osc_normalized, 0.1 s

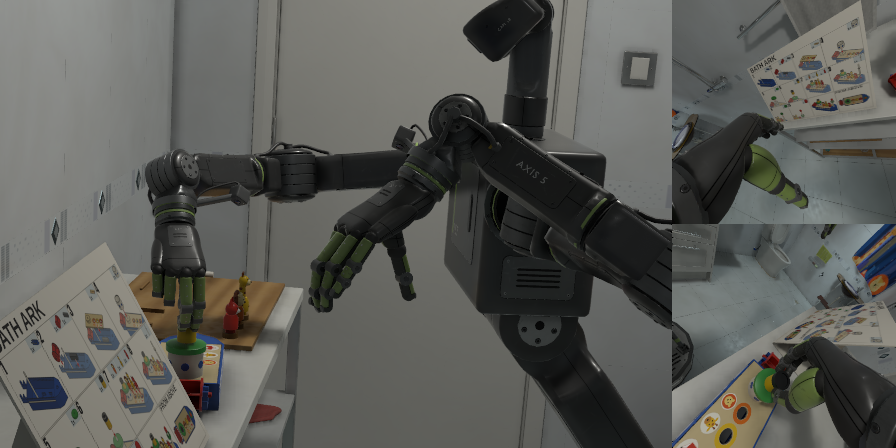R 511 64 127, 1 0 -100, -19 98 0, 21, tips 15 27 124, 24 63 125, 6 63 125, -10 40 61, -21 40 54. L 296 402 267, -1 0 -100, -94 -35 0, 96, tips 15 12 123, 21 -106 124, 4 -106 125, -13 -107 122, -28 -104 102. Base. Camera 456 1646 613, -10 -97 -21, -99 8 6

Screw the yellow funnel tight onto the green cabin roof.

[-0.001, -0.002, 0.001, -0.002, 0.000, -0.254, 0.88, 0.000, 0.000, 0.000, 0.000, 0.000, 0.000, 0.000, 0.000, 0.000, 0.000, 0.000, 0.000, -0.003, -0.001, -0.010, -0.002, -0.003, 0.002, 0.000, 0.000, 0.000, -1.00, 0.000, 0.000, 0.000, 0.000, 0.000, 0.000, 0.000, 0.000, 0.000, 0.000, 0.000, 0.000, 0.000, 0.000, 0.000, 0.000, 0.000, 0.000]
